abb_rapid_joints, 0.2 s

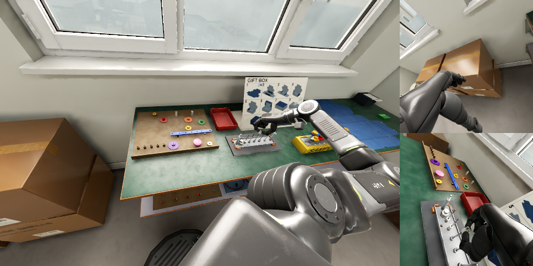R joints 117 130 -105 88 115 -68 -59, 197 -647 88, 7 7 -99, 98 20 9, 1, tips 17 34 106, 19 56 108, 7 45 63, -10 42 56, -22 42 51. L joints 110 66 -83 128 72 -84 63, 450 241 249, 0 0 -100, -100 0 0, 96, tips 15 12 123, 21 -106 124, 4 -106 125, -13 -107 122, -28 -104 102. Torso joints 195. Base. Head -46 41. Camera 121 -61 558, 42 -54 -73, -71 -70 10
T_ROB_R: MoveAbsJ [117.0,130.2,-104.5,88.2,115.0,-67.7,-58.9], vmax, fine, tool0;
T_ROB_R: g_MoveTo 0.9;
T_ROB_R: Set_thumb [17.4,34.4,106.0];
T_ROB_R: Set_index [18.6,56.0,107.8];
T_ROB_R: Set_middle [6.7,44.7,63.1];
T_ROB_R: Set_ring [-10.0,42.4,55.8];
T_ROB_R: Set_little [-22.0,42.0,50.7];
T_ROB_L: MoveAbsJ [110.4,66.1,-83.2,128.2,72.2,-83.7,62.6], vmax, fine, tool0;
T_ROB_L: g_MoveTo 96.0;
T_ROB_L: Set_thumb [15.0,12.0,123.1];
T_ROB_L: Set_index [21.1,-105.7,124.2];
T_ROB_L: Set_middle [4.0,-106.2,125.3];
T_ROB_L: Set_ring [-12.6,-106.9,121.5];
T_ROB_L: Set_little [-28.2,-104.4,102.2];
Set_torso [194.9];
Set_base [0.0,0.0,0.0];
Set_head [-45.7,41.3];

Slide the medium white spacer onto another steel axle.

T_ROB_R: MoveAbsJ [118.5,130.4,-108.1,87.4,114.9,-65.8,-60.7], vmax, fine, tool0;
T_ROB_R: g_MoveTo 0.0;
T_ROB_R: Set_thumb [18.0,39.3,104.2];
T_ROB_R: Set_index [19.1,50.5,104.9];
T_ROB_R: Set_middle [6.7,44.7,63.0];
T_ROB_R: Set_ring [-10.5,41.9,56.4];
T_ROB_R: Set_little [-21.6,42.0,50.5];
